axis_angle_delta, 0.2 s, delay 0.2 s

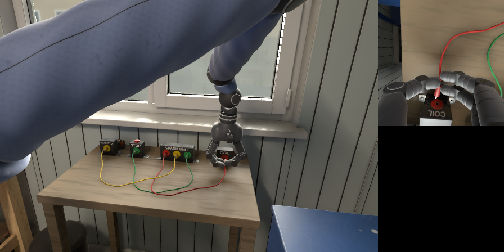R 572 -813 37, 2 0 -100, 25 97 1, 0, tips 0 -13 158, 15 8 160, -15 10 160. Base. Camera -171 -557 467, 93 -15 -34, -15 -99 2

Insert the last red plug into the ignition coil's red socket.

position: 1.9 -0.5 -0.4; rotation: -0.24 -0.49 0.84 4.2; thumb: 0.0 0.2 -0.1; index: 0.0 -0.1 -0.1; middle: 0.0 -0.3 -0.1
base: 0.0 0.0 0.0
